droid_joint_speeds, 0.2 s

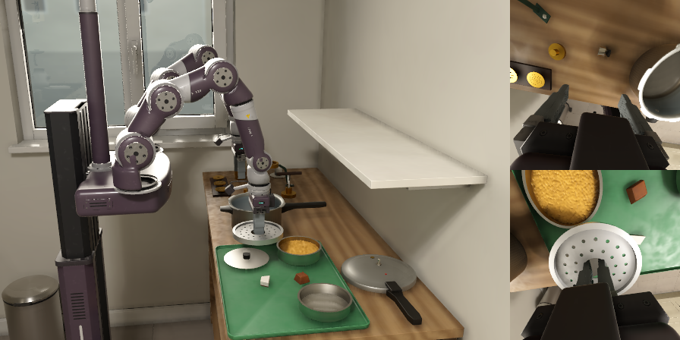R joints -6 33 24 106 -2 17 8, 411 -155 981, 0 -1 -100, -1 -100 1, 14. L joints 23 36 12 105 0 26 -22, 418 341 1017, 0 0 -100, 2 -100 0, 94. Torso joints 839. Base. Camera 174 -1520 1601, 16 94 -29, 99 -16 0

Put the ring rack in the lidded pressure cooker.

[-0.61, 0.04, -0.14, -0.21, -0.01, 0.31, 0.62, 0.82, 0.00, 0.00, 0.00, 0.00, 0.00, 0.00, 0.00, 0.00, 0.000, 0.000, 0.000, 0.00]
